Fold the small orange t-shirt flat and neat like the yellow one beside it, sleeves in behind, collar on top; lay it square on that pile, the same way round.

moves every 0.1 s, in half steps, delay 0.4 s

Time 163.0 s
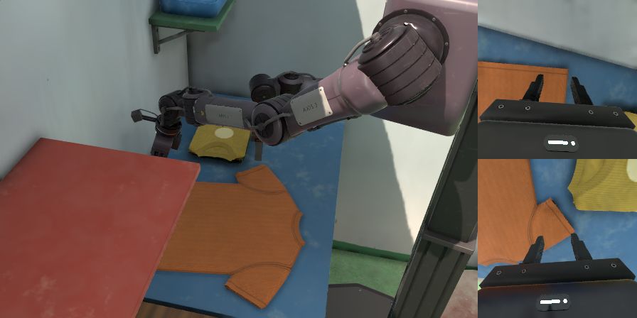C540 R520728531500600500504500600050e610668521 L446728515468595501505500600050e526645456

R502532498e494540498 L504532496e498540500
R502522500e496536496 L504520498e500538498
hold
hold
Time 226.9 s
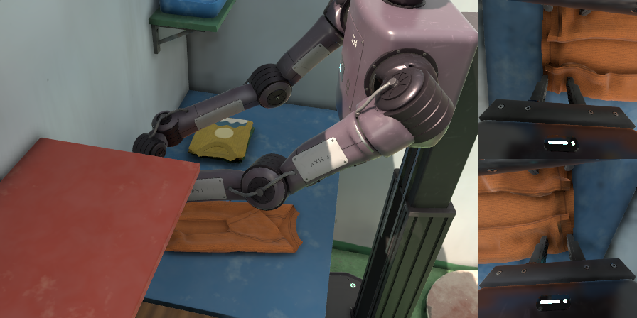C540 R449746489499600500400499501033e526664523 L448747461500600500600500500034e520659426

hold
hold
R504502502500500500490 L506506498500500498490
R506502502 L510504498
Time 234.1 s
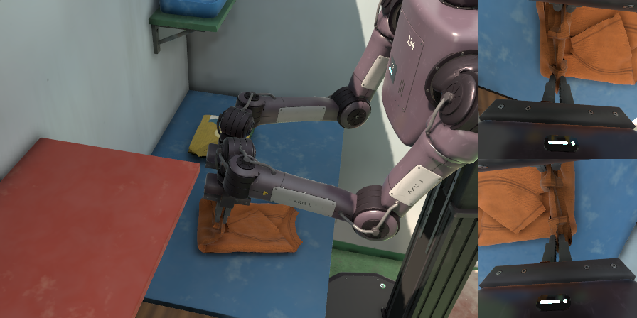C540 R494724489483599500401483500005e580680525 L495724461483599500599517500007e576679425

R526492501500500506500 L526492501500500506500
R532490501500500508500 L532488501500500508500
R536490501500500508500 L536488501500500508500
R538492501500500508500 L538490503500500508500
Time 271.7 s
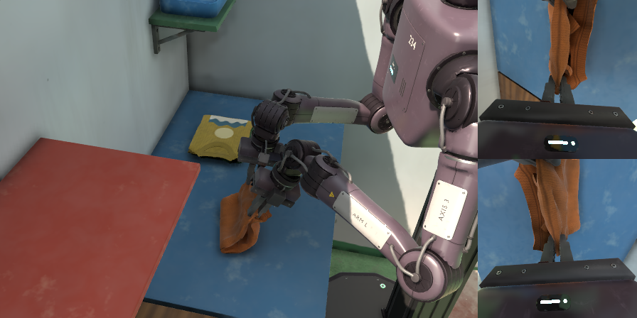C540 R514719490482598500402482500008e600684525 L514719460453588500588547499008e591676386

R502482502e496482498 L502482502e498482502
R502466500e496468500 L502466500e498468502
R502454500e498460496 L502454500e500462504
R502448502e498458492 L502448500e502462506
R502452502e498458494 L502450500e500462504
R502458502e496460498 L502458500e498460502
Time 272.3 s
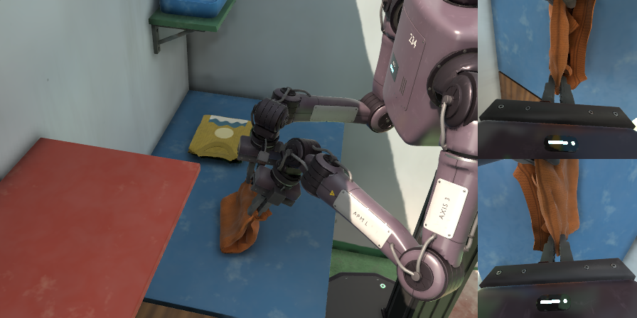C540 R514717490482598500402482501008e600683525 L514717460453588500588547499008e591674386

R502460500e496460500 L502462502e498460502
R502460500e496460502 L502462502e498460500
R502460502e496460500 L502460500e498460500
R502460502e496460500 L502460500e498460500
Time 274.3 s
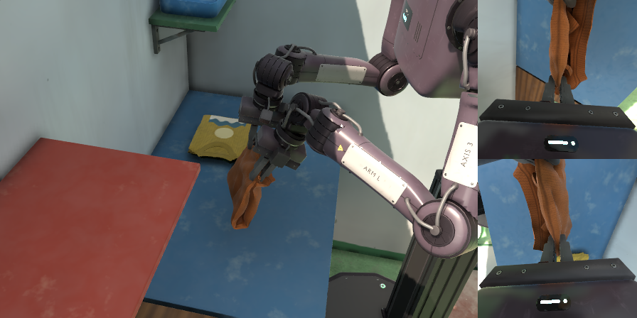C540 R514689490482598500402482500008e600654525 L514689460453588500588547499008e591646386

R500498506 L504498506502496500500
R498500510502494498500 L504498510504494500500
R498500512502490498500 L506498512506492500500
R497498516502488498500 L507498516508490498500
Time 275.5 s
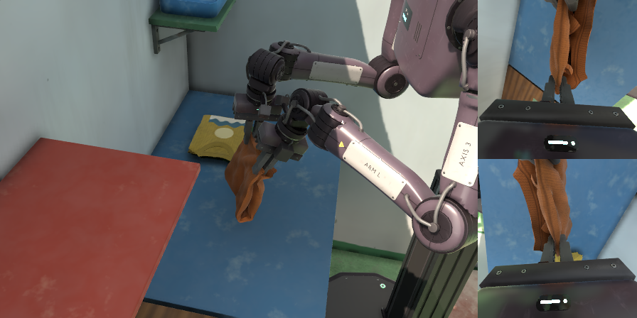C540 R511689496486599501402486484008e599654520 L516689467456590505589542518008e593649391

R489498532506472494500e478496501 L516498543522474493500
R487498530506470494500e478496503 L514498546522474493500
R487500532506470494500e476498507 L514498548522474493500
R487500532508470494500e476496505 L514498550524472493500
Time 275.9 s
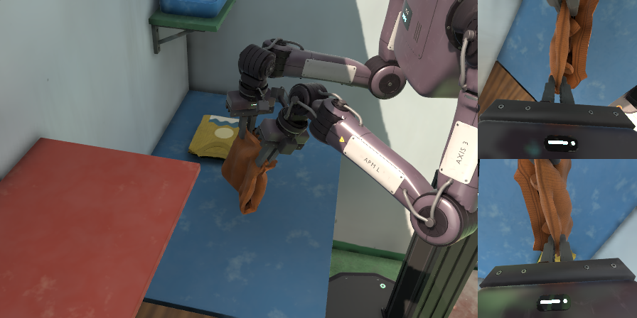C540 R508689503491600503406492466008e595653519 L519689475459591510586534538008e594651397

R489498530508470494500e474496503 L514500550524472493500
R489498530508470494500e474494503 L512500550524472493500e503506530
R489498530506470492500e474494505 L512498552524472493500e503504530
R491498528506470492500e474494507 L512496552524474493500e505504534
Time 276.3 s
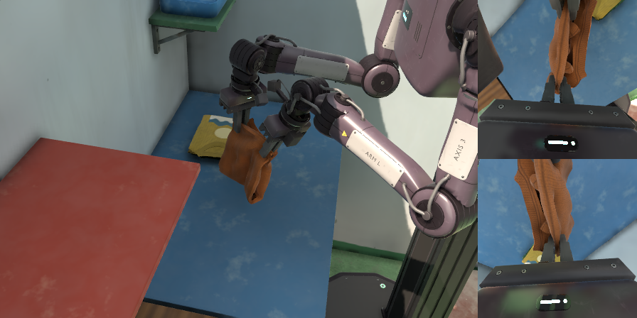C540 R505689510495600506416499446008e591653519 L521689485461591517578522559008e596653404

R491498528506470494500 L512498550522474493500
R493500526508470494500 L510500550522474493500
R493498524508472494500 L508498550524474493500
R495498524506472494500 L510498548522476493500
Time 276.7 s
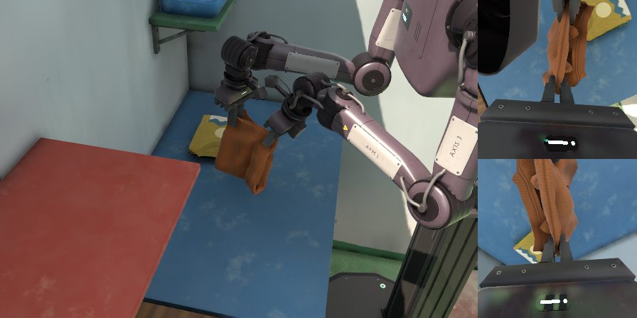C540 R502689517500599510433507426008e585651520 L524689498462589527562503579008e597654412

R495498522504474494500e487498517 L510500546520476493500
R495500520506476494500 L508498544520478495500
R497500518506476494500 L505498540518480495500
R499498516504478496500 L505498536516480495500
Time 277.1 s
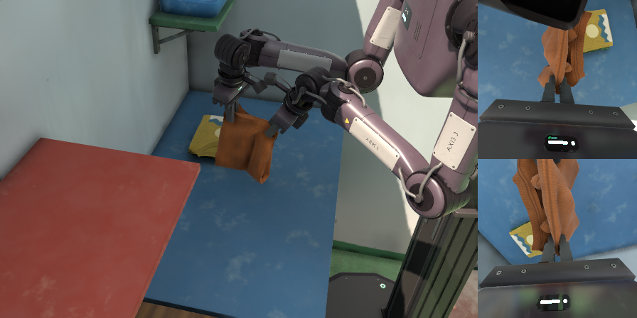C540 R500690523502599515449514415008e582651521 L525689508461586533547487588008e598654417

R499498514504480496500 L505498534516482495500
R499498514504482496500 L505498530514484495500
R498496512504484496500 L503498526512486496500
R500498508504488498500 L503498520510488498500
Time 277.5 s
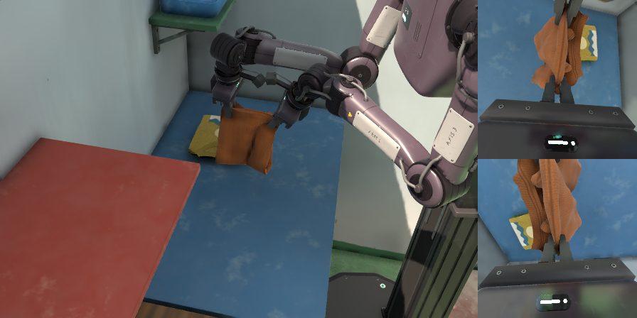C540 R499690528503598519467519408008e580650524 L526690518459583538531473591008e601654424

R500498506502490498500 L503498516508492498500e496498510
R502498504502492498500 L502498510506494498500e490500500
L502498504504496500500e492500498
R502498498500498500500 L502498500502498500500e496500500
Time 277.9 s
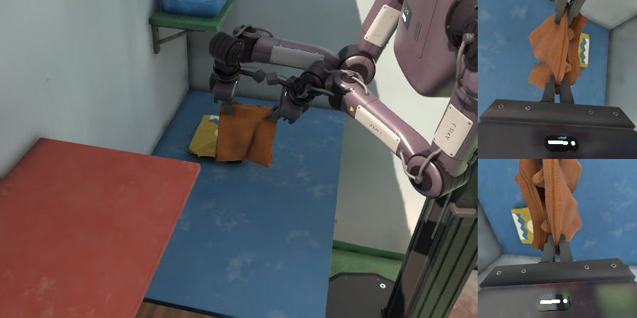C540 R498690531503597522480523405008e578650525 L527690525457580542518463591008e603654430

Le498498502
hold
hold
hold
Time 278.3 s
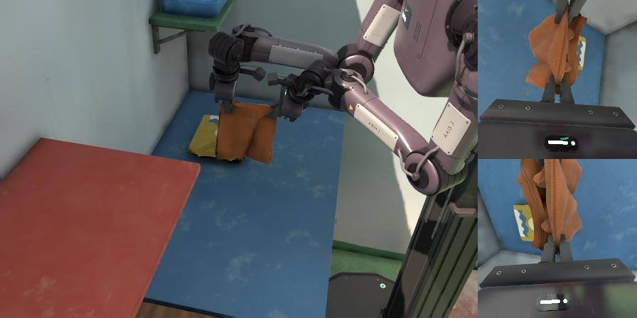C540 R498690532503597524486524404008e578650526 L527690528456579543513458590008e601654431

hold
hold
L502498496
hold
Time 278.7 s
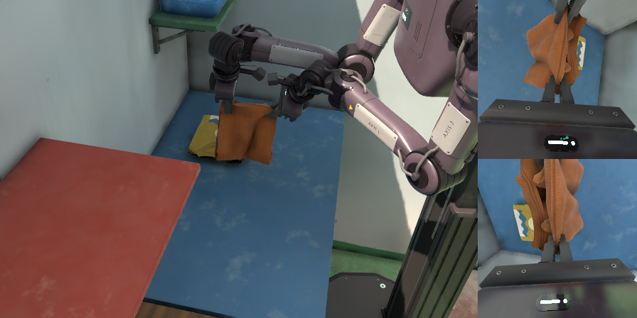C540 R498690532503597524486524404008e578649526 L527690528456579543513458590008e601653431

L504498496
R502498496
hold
L502498498
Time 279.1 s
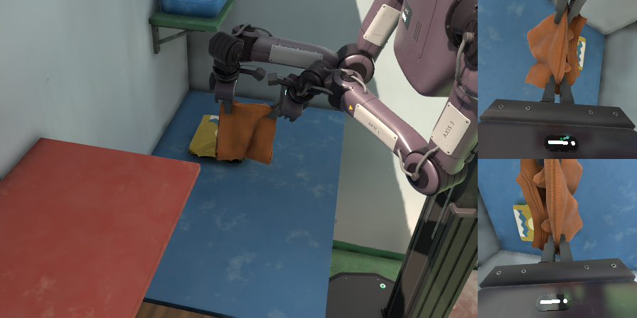C540 R498690532503597524486524404008e578649526 L527690528456579543513458590008e601653431

hold
hold
hold
hold
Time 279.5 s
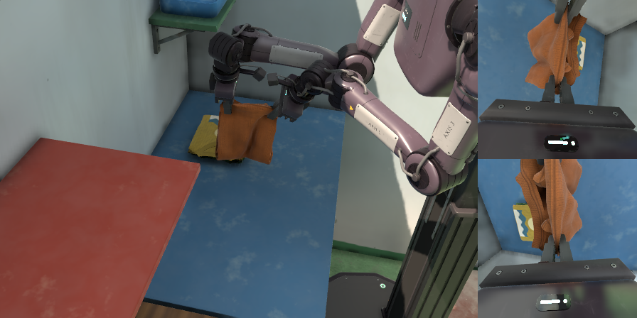C540 R498690532503597524486524404008e578649526 L527690528456579543513458590008e601653431

hold
hold
hold
hold
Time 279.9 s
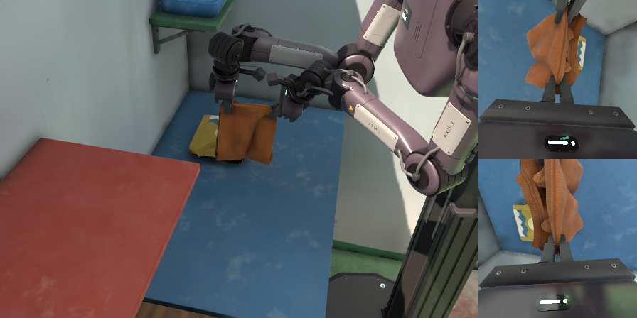C540 R498690532503597524486524404008e578649526 L527690528456579543513458590008e601653431

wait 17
R502498498500498502500 L502498498502498500500
R500500498502498504500 L502500496502498502500
R500502496502496508500 L500502496502498504500
R500502494503496514500 L500502496504496504500
R498504494503494518500 L500504494506494506500
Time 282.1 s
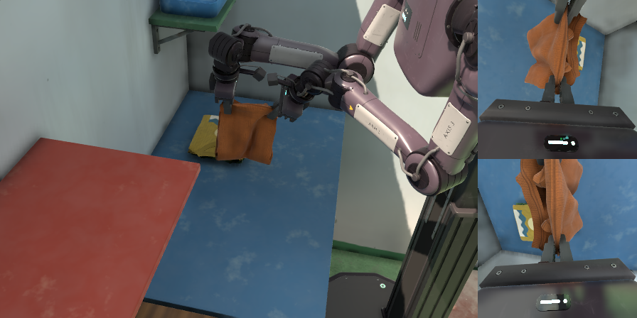C540 R498690532503597524486524404008e578649526 L527690528456579543513458590008e601653431

R496506494503492520500 L498506494506494508500
R496506494503492522500 L498508494506494508500
R496506492503492524500 L498506494506494508500
R496508492505492524500 L498508494506492510500
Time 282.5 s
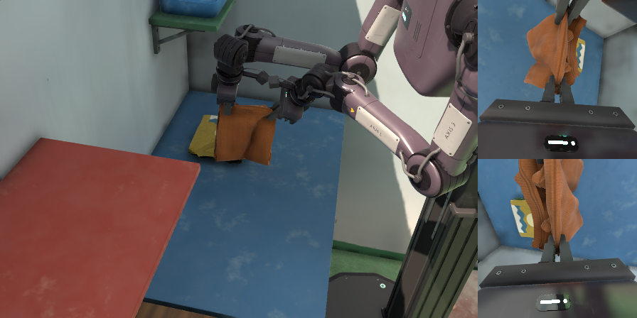C540 R497691531493596525487524404008e581651531 L526691527452576544512456589008e603654429

R496508490505492524500 L498508494506492510500
R494508490503492524500 L498508492506492510500
R496508492503492524500 L496508492508492510500
R496506494503492522500 L496506494508494508500
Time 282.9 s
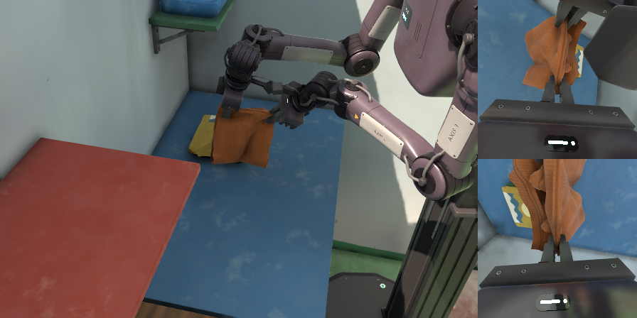C540 R496693530474593528488525404008e585650548 L525693526445571545510453587008e604654428

R496506492503492520500 L498506494506496508500
R496504492503492518500 L500506494504494506500
R498504496503494516500 L502504494504494506500
R500502496500496512500 L502500496
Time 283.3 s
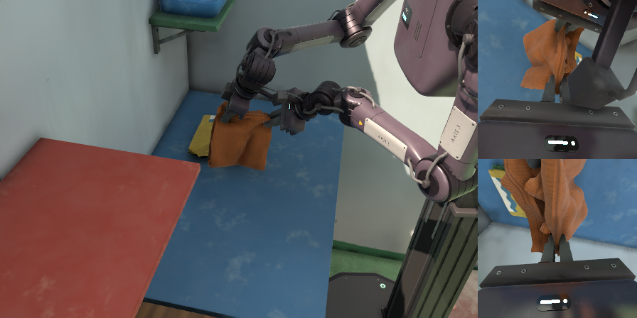C540 R494695529457586528489526404008e580639570 L524695526438564545509449585008e606654426

R500500498500498506500 L502502496
hold
hold
hold
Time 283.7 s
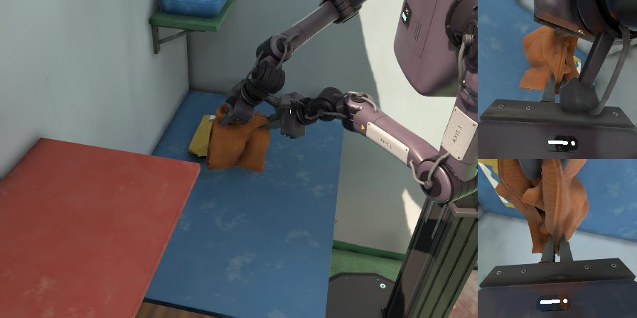C540 R494696528447580528489526404008e575628580 L523696525434561545509447584008e607654426

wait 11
R500498500498498502500 L502498498502498502500
R500500500 L500498500
R500500502494498502500 L500498504
R500500502492498502500 L500498504502498500500
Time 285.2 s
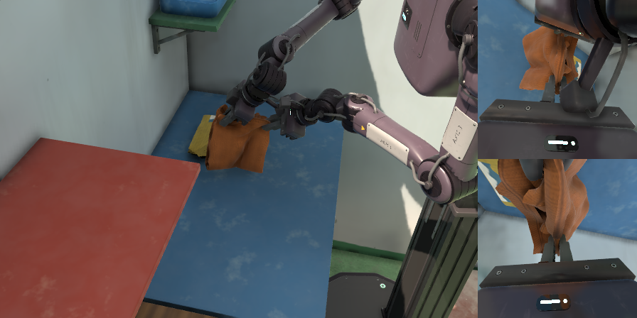C540 R494696528446580527490526404008e575628580 L523697525434561545509447584008e606654426

R498500504490498504500 L500500504
R498502506488498504500 L500502506502498500500
R496502506486496505500 L498500508502498500500
R496502506486496505500 L498500508502496500500
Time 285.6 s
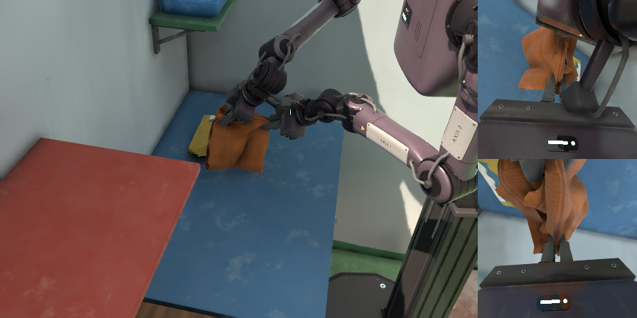C540 R493697528445580525490523403008e575626582 L523697525434560545509447584008e606654426

R496502506486496505500 L498500508
R498502506484496505500 L498502508502498502500
R498502506484498505500 L498500508504496502500
R498502506488498504500 L500500506
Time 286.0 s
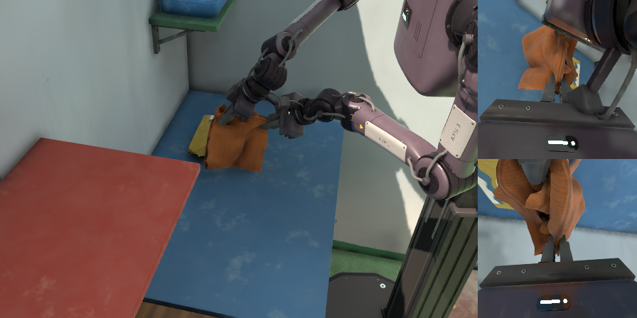C540 R492697530442580516491513401008e577622587 L522697528433559544507446584008e606654429

R498500504490498504500 L500500506502498500500e486500505
R498500504490498502500 L498500504e480500501
R498498500492498502500 L498500502e482500499
R498498500496498502500 Le484500499
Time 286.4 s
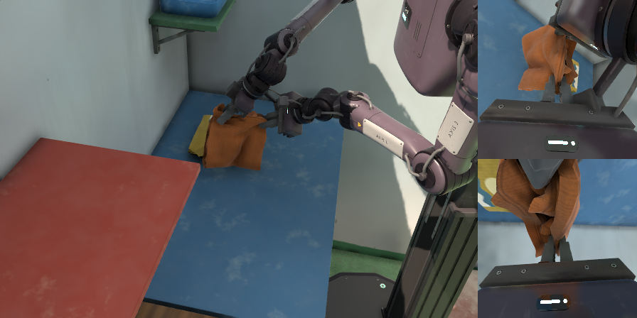C540 R491698532440580507493503400007e579619590 L521698530432558544506445583008e605653431

hold
hold
hold
hold
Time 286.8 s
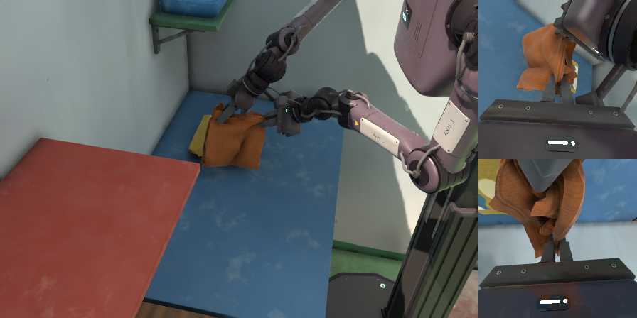C540 R491698533438579500494495400007e581617592 L520698531431558544505444583008e601653431

Re506510496
Re522526491
Re534536487
Re537540483
Re539544477
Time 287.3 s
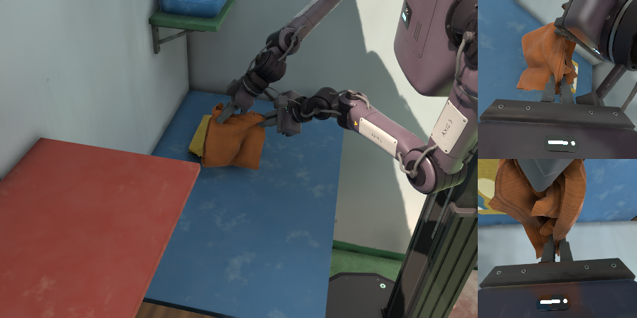C540 R491698533438578500495495400007e581617592 L520698531431558544505444583008e601653431

Re539544473
Re541544468
Re541546462
Re540546456
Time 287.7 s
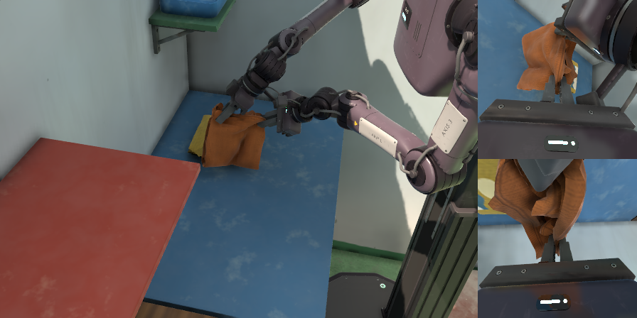C540 R491698533438579500495495400007e588624589 L520698531431558544505444583008e601653431

Re540546450
Re540544444
Re538542439
Re534538435
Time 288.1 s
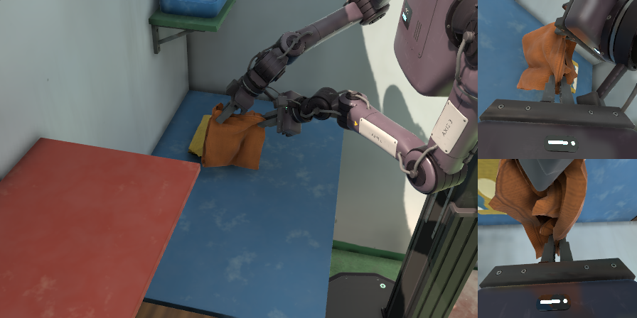C540 R491699533438579500495495400007e597634582 L520699531431558544505444583008e601653431

Re531534429
Re527532425
Re523528423
Re517522429
